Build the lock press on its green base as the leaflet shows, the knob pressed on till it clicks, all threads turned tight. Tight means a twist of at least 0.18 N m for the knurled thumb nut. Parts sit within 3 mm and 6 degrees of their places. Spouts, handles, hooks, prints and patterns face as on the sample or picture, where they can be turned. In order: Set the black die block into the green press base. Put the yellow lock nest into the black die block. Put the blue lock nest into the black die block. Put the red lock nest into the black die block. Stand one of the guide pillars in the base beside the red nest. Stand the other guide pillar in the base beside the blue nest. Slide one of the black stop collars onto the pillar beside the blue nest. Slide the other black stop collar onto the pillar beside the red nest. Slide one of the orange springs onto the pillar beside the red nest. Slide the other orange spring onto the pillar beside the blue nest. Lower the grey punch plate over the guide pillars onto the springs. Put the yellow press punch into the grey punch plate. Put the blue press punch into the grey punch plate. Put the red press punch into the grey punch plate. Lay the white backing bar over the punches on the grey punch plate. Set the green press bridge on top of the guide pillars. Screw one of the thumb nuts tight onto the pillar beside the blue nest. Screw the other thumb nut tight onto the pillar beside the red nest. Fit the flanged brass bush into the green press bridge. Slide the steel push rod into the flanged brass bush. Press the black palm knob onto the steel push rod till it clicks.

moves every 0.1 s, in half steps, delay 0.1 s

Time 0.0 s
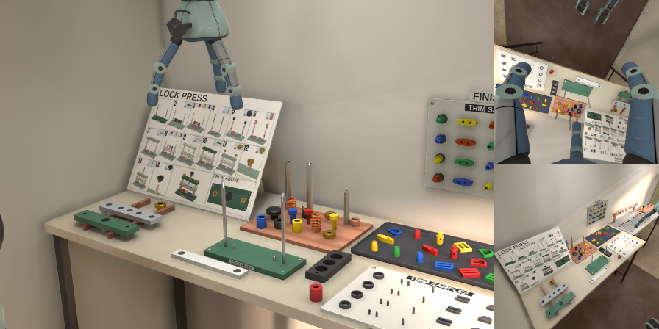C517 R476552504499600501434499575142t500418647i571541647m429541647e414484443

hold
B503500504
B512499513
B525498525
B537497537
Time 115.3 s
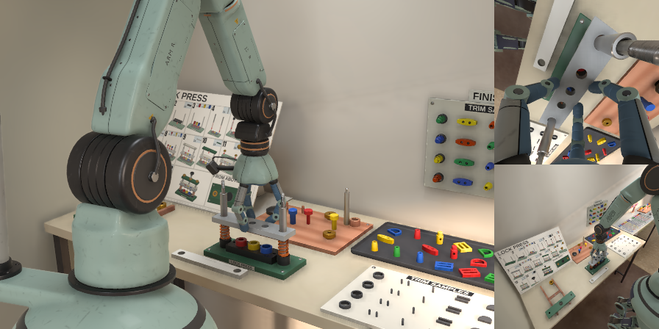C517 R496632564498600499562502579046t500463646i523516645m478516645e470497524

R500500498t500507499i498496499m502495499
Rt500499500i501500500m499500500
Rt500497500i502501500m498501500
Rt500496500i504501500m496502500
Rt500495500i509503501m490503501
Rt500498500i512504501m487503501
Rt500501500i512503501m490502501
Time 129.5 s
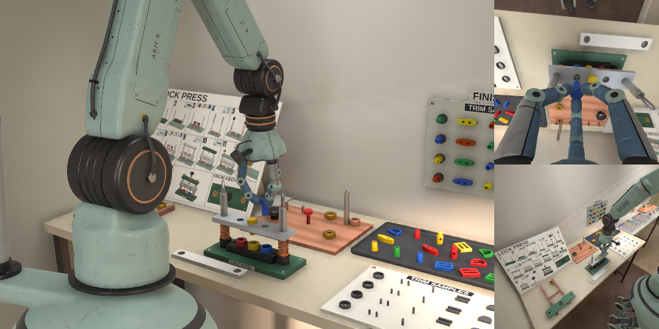C517 R501617556502600503455498589016t500484646i514507647m485508646e463488510

R498526502498498500500
R500526500
R500518500
R500514500
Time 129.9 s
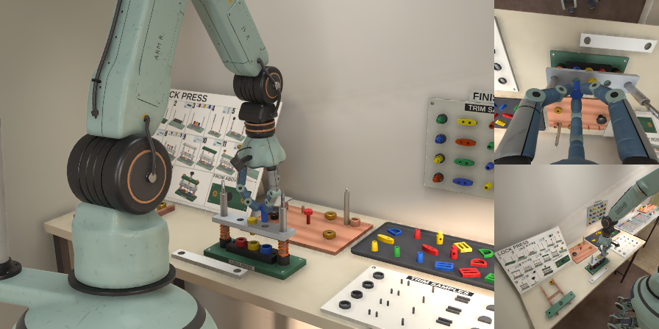C517 R500620556502600502454499589016t500484646i514507647m485508646e465490513

R500510500
R500508500
R500508500
R500506500
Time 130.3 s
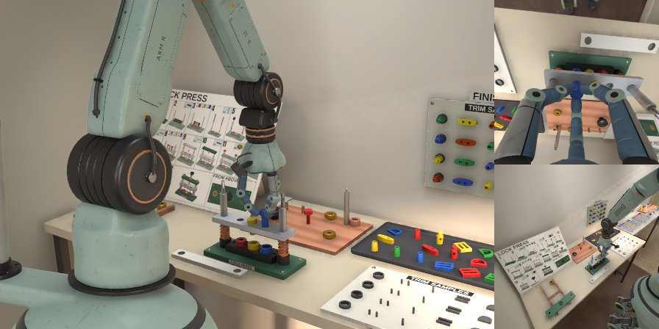C517 R500623556502600502454499589016t500484646i514507647m485508646e466491514

hold
hold
R500506500
R500512500
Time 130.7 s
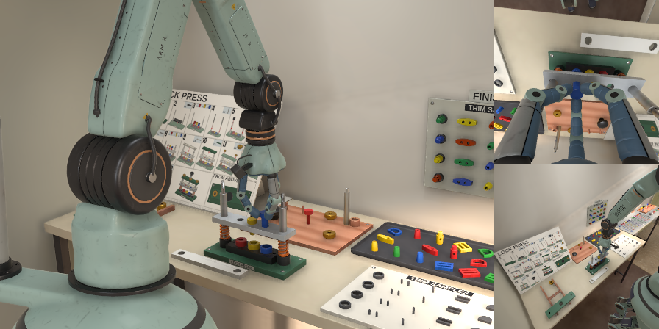C517 R500624556502600502454499589016t500484646i514507647m485508646e467491515

R500518500
R500520500
R500516500
R500510500
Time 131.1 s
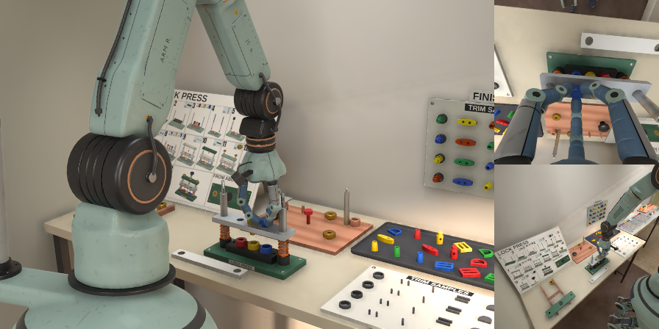C517 R500628556502600502454499589016t500484646i514507647m485508646e469493517

R500504500
hold
hold
Rt500505498i493497497m506496497
Rt500499500i499500500m501500500
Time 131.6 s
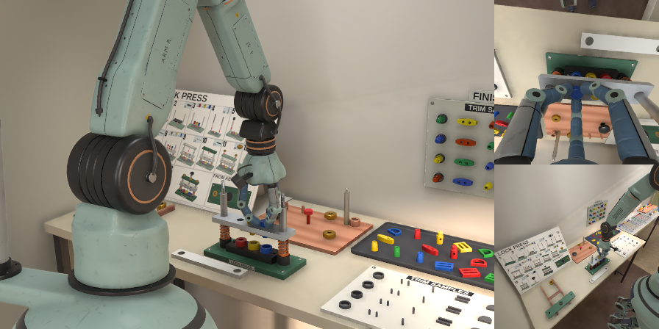C517 R500629556502600502454499589016t500484646i514507647m485508646e469493518

Rt500498500i502501500m498501500
Rt500496500i504502500m497502500
Rt500496500i504502500m497502500
Rt500497500i503502500m498502500
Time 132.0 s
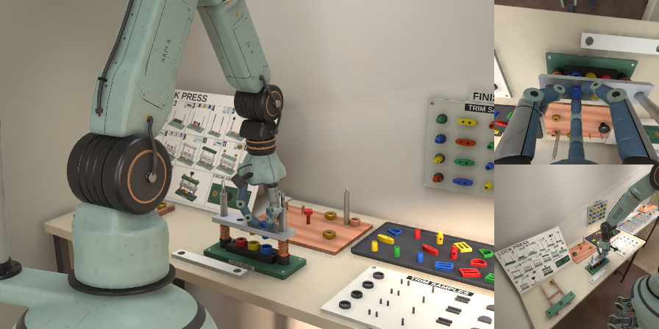C517 R500629556502600502454499589022t500481646i516508647m482509647e469493518

Rt500499500m499501500
hold
R500484500
R500456500
R507436511500508500500i501501500
